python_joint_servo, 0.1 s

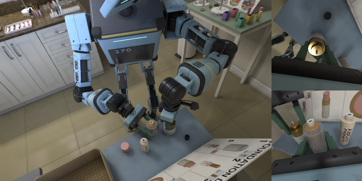R joints 60 15 -42 106 -150 43 2, 579 43 45, 63 72 -29, 75 -66 1, 46. L joints 117 26 -84 87 -95 94 120, 564 119 62, 1 1 -100, 86 -52 0, 45. Torso joints 340. Base. Camera 943 1 708, -68 -1 -74, 10 99 -11
right.servo_j([1.056, 0.263, -0.740, 1.855, -2.613, 0.742, 0.041])
right.gripper.move(0.046)
left.servo_j([2.044, 0.453, -1.460, 1.521, -1.655, 1.645, 2.089])
left.gripper.move(0.045)
torso.move(0.340)
base.move(0.000, 0.000, 0.000)

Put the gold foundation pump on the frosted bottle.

right.gripper.move(0.036)
left.servo_j([2.045, 0.453, -1.459, 1.521, -1.654, 1.647, 2.089])
left.gripper.move(0.035)
